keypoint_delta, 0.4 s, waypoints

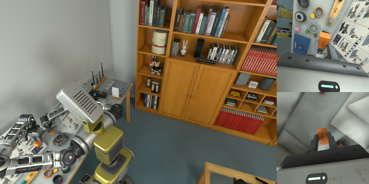R -713 1158 902, -20 94 28, 83 0 56, 30. L -639 962 662, 0 100 0, -98 0 17, 30. Base. Camera 1227, 2 62 78, 100 -3 0

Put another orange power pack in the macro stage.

R500346500508500505492500494 L500500500510499498491499502 B500500500
